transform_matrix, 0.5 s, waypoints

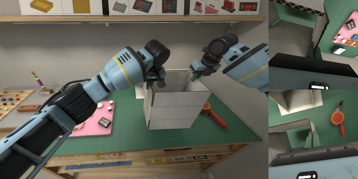R 588 -367 325, 32 -1 -95, 1 -100 1, 3. L 551 -104 311, 32 -1 -95, -1 100 -2, 3. Base. Camera 137 -3 624, 78 -5 -62, -6 -100 0
right matrix: 0.947 0.007 0.321 0.588 0.010 -1.000 -0.008 -0.367 0.321 0.010 -0.947 0.325; gripper: 0.003
left matrix: -0.947 -0.006 0.323 0.551 -0.011 1.000 -0.013 -0.104 -0.322 -0.015 -0.946 0.311; gripper: 0.003
base: 0.000 0.000 0.000

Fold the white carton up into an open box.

right matrix: 0.942 0.008 0.336 0.588 0.010 -1.000 -0.003 -0.368 0.336 0.006 -0.942 0.325; gripper: 0.000
left matrix: -0.951 -0.005 0.309 0.550 -0.011 1.000 -0.016 -0.105 -0.309 -0.018 -0.951 0.312; gripper: 0.000
base: 0.002 0.004 0.000
